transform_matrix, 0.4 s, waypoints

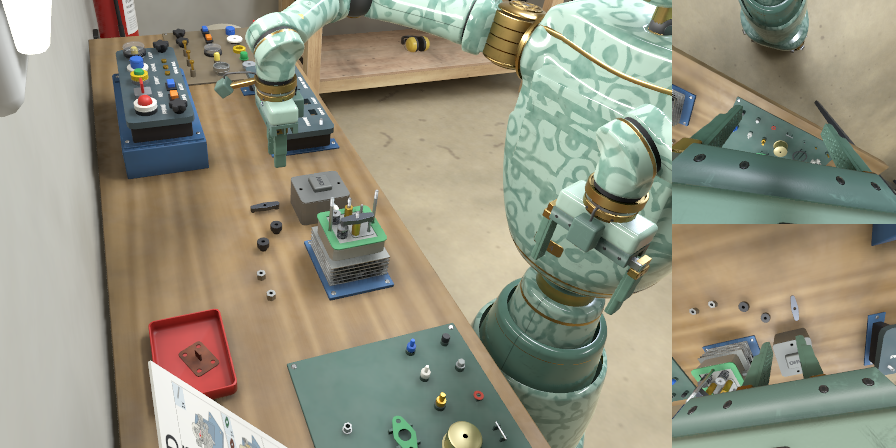R 489 -379 151, -2 0 -100, -30 -95 1, 33. L 340 138 198, 0 -1 -100, 0 100 -1, 110. Base. Camera 958 368 740, -49 -59 -65, -80 59 6
right matrix: 0.954 -0.298 -0.016 0.489 -0.298 -0.955 -0.001 -0.379 -0.015 0.006 -1.000 0.151; gripper: 0.033
left matrix: -1.000 -0.001 0.001 0.340 -0.001 1.000 -0.008 0.138 -0.001 -0.008 -1.000 0.198; gripper: 0.110
base: 0.000 0.000 0.000

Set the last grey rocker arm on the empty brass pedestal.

right matrix: 0.954 -0.298 -0.012 0.495 -0.298 -0.954 -0.006 -0.412 -0.010 0.009 -1.000 0.056
